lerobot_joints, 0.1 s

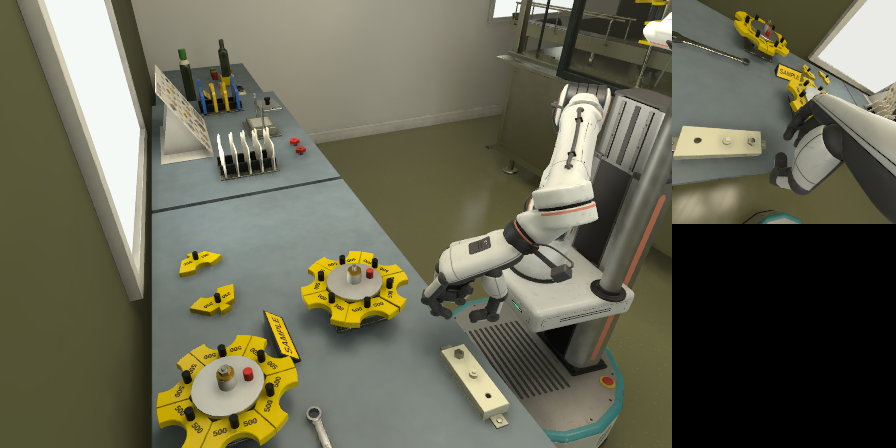R joints -49 9 91 -62 85 58, 523 343 65, 0 0 -100, 91 -42 0, 15, tips 25 41 154, 25 92 157, 9 62 105, -14 57 94, -30 55 85. Torso joints 277. Camera 894 895 700, -19 -82 -55, -97 24 -3
{"j1.pos": -48.8, "j2.pos": 8.7, "j3.pos": 91.5, "j4.pos": -62.3, "j5.pos": 85.5, "j6.pos": 58.5, "grip.pos": 11, "thumb_x.pos": 24.9, "thumb_y.pos": 41.0, "thumb_z.pos": 154.5, "index_x.pos": 24.8, "index_y.pos": 92.5, "index_z.pos": 156.7, "middle_x.pos": 9.0, "middle_y.pos": 61.5, "middle_z.pos": 104.9, "ring_x.pos": -13.7, "ring_y.pos": 57.1, "ring_z.pos": 93.6, "little_x.pos": -30.3, "little_y.pos": 55.1, "little_z.pos": 84.7, "t1.pos": 276.9}

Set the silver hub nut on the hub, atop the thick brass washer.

{"j1.pos": -48.9, "j2.pos": 9.4, "j3.pos": 90.9, "j4.pos": -62.3, "j5.pos": 85.5, "j6.pos": 58.7, "grip.pos": 11, "thumb_x.pos": 24.8, "thumb_y.pos": 40.6, "thumb_z.pos": 154.4, "index_x.pos": 24.8, "index_y.pos": 92.4, "index_z.pos": 156.6, "middle_x.pos": 9.0, "middle_y.pos": 61.7, "middle_z.pos": 104.6, "ring_x.pos": -13.8, "ring_y.pos": 57.2, "ring_z.pos": 93.8, "little_x.pos": -29.9, "little_y.pos": 55.8, "little_z.pos": 84.1, "t1.pos": 276.8}
